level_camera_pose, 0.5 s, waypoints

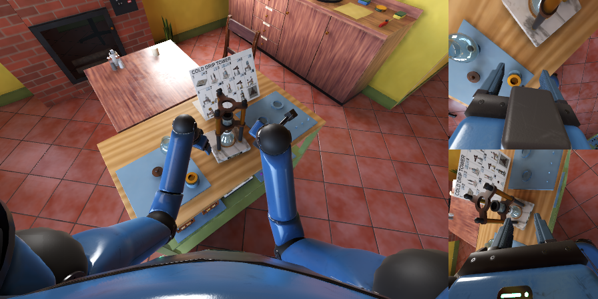R 131 544 420, 5 75 66, 81 35 -47, 45. L -105 707 466, 11 96 24, 91 1 -42, 76. Base. Head 3 57. Camera 917, 0 84 54, 100 0 0
R533636355505575566581535453045 L474677367511596524591501458076 B500500500 E500500

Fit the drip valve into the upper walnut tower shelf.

L460705348511597524591500458076
